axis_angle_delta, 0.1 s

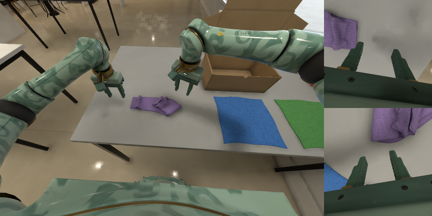R 513 -71 119, 1 1 -100, 46 89 1, 45. L 507 241 75, 0 -1 -100, 2 100 -1, 56. Base. Head 3 56. Camera 174 3 474, 56 3 -83, 5 -100 0

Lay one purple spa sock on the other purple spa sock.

right position: 0.3 -4.3 0.4; rotation: 0.00 0.01 1.00 3.0; gripper: 4.8
left position: 0.0 -3.8 -1.0; rotation: -0.18 -0.98 0.05 0.1
base: 0.0 0.0 0.0
